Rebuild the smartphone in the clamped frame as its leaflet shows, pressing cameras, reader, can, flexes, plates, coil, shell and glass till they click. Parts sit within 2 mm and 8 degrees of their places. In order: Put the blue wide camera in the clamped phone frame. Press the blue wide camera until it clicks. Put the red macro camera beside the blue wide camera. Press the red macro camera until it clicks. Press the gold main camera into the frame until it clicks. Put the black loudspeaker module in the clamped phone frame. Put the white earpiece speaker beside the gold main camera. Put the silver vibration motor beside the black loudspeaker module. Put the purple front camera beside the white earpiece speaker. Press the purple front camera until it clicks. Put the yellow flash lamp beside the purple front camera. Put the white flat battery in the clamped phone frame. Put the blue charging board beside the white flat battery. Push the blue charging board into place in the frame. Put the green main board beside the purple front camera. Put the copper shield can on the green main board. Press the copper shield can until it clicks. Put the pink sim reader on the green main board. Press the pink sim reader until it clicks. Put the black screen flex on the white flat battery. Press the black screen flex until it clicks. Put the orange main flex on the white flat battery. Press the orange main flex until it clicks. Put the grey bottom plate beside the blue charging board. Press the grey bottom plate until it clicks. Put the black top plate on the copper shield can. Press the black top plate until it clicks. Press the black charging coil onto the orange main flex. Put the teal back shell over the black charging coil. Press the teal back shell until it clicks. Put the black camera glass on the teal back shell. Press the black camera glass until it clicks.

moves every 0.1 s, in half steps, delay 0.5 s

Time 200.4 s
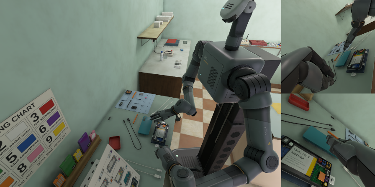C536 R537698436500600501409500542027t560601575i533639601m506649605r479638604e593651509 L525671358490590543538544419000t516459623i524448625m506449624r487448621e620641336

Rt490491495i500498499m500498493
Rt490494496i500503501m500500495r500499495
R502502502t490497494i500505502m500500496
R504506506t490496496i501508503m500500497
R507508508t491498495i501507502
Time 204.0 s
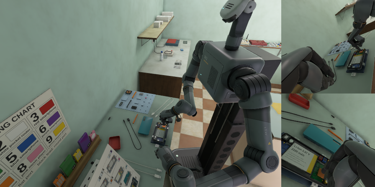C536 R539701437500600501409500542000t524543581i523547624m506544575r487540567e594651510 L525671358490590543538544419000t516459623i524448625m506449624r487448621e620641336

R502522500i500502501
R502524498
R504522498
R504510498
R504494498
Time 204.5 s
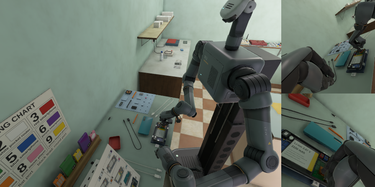C536 R539703437500600501409499542000t523543581i523546623m506544575r487540567e594651510 L525671358489590543538544419000t516459623i524448625m506449624r487448621e620641336

R502476498i500503501e494500500
R500462500i500501500e492498501
R502472502i500499500e496498500
hold
Ri500499500
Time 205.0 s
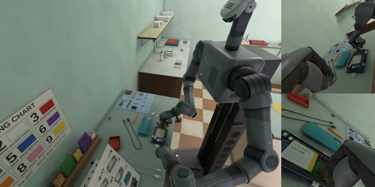C536 R539703437500600501409499542000t524544581i523547624m506544575r487540567e595651510 L525671359490590543538544419000t516459623i524448625m506449624r487448621e620641336

hold
hold
Rt500501505i501508502
R500500500t497492528i502526505
Rt495467542i504546503
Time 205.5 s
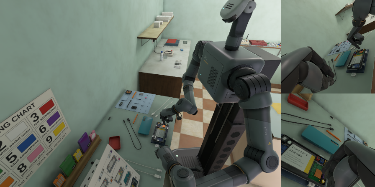C536 R539697437500600501409500542000t524544581i524548624m506544575r487540567e594651511 L525671358489590543538544419000t516459623i524448625m506449624r487448621e620641336

Rt494449533i504545498
Rt497455513
Rt499473500i502517496
Rt499488498
hold
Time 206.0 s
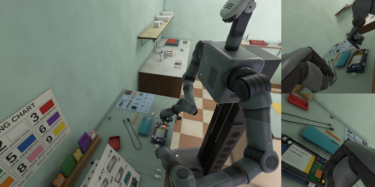C536 R539697437500600501409500542000t522541599i525564628m506544575r487540567e593651511 L525671358489590543538544419000t516459623i524448625m506449624r487448621e620641336

hold
R498488504t500504501i500494501
R497478510500498500500t500510502i499489501
R493482520500490500500t500511501i499489500
R488492533500482500500t500512499i499492498
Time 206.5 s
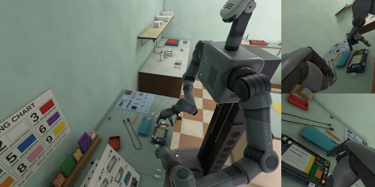C536 R539697437500600501409500542069t517488622i529604624m506544575r487540567e594651511 L525671358490590543538544419000t516459623i524448625m506449624r487448621e620641336

R481500549500474500500t500511494i499492493 Li500503499
R476504564500470500500t500512487i499489486
R473506572500466500500t500511486i499489486e492442595
R471504574500464500500t500510490i499490491e490430595
R473504574500464500500t500510496i499490497e494422589
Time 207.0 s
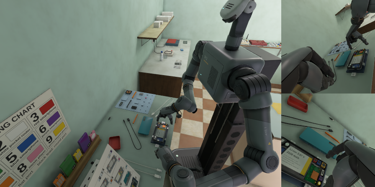C536 R538694440500600501407500537053t517498624i528592625m506544575r487540567e593649517 L525671358490590543538544419000t516459623i524448625m506449624r487448621e620641336

R473504574498464500500t500510498i499490499
R473504574498464500500t500511500i499489500
R471504574500464500500t500508500i499495500
R471504576500464500500t500505500i500496500
R473504576500464500500t500495499i500498499
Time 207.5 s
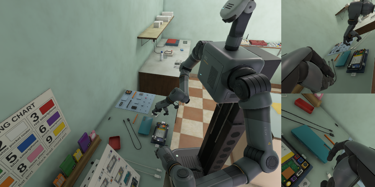C536 R531695459500600502400500507026t517517608i526574609m506544575r487540567e591632541 L525671359490590543538544419000t516459623i524448625m506449624r487448621e620641336

R473504574500464500500t500496499i499495498m500500498r500500498
R473506574498464498500t500501500i500499500m500501500r500501500
R471506574498464498500t500503500m500500501
R471504574500462500500t500504500m500500501r500500501
R473504572500462500500t500500499i500499500
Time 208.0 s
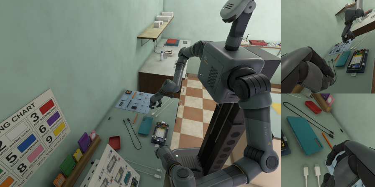C536 R523696480500600502404500472007t517529608i525563609m506544575r487540567e591609556 L525671358489590543538544419000t516459623i524448625m506449624r487448621e620641336

R473504572498464500500t501502499i500497499m500500498r500500498
R471504574498464500500t500499500i500500499m500499500r500499500
R471504572500466500500t500502500i500499499m500500499r500500499e443460486
R474502564500468500500t499501501i500502501m500500501r500500501e453476485
R485506551500470498500i500502501e461494486
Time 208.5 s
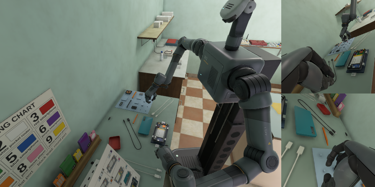C536 R515697500500600502420501440007t517529607i525561609m506544575r487541567e585592559 L525671358489590543538544419000t516459623i524448625m506449624r487448621e620641336

R486514539500478498500
R492528529500488498500
R495530516
R498528506
R500516500
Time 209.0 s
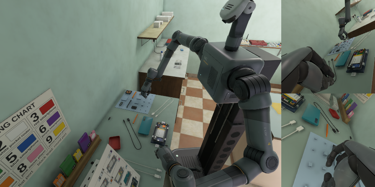C536 R507698519499600500443500418005t517530607i525560608m506544574r487540566e572583556 L525671358490590543538543419000t516459623i524448625m506449624r487448621e620641336

hold
R500500500
hold
hold
R500506500
